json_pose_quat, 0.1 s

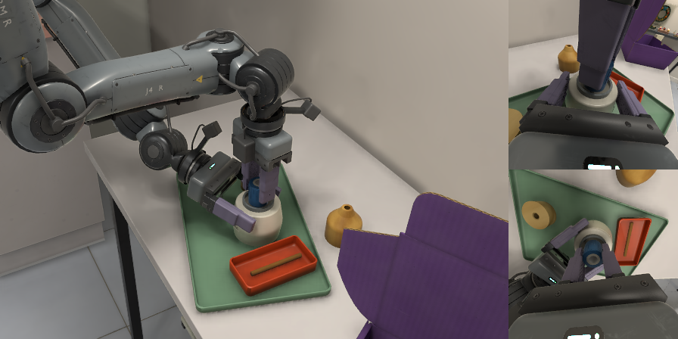R 339 -44 104, 0 0 -100, 63 -78 0, 33. L 344 -46 63, 86 -46 -23, -47 -88 0, 84. Base. Camera 319 -773 704, 1 79 -61, 100 1 4
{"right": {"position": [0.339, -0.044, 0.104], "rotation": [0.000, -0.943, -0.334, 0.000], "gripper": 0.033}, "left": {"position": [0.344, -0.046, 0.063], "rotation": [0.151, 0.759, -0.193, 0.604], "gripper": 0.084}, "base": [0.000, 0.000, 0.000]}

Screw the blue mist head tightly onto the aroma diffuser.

{"right": {"position": [0.339, -0.044, 0.103], "rotation": [0.000, -0.992, -0.126, -0.001], "gripper": 0.044}, "left": {"rotation": [0.151, 0.759, -0.193, 0.603], "gripper": 0.071}}
